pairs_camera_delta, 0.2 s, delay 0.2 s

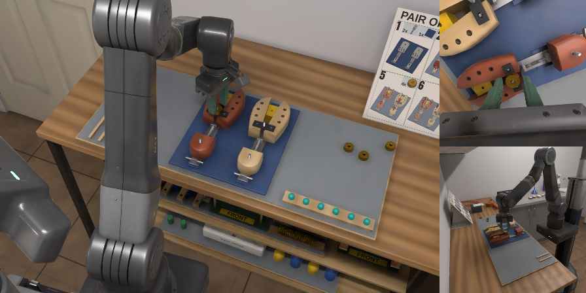R -5 -108 1247, 0 63 78, -67 58 -46, 32. Base. Camera 993, 0 -63 -78

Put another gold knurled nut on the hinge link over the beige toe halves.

position x=+80 y=-1 z=-24 rotation rx=+0.0 ry=-18.6 rz=-23.1 grip=+14
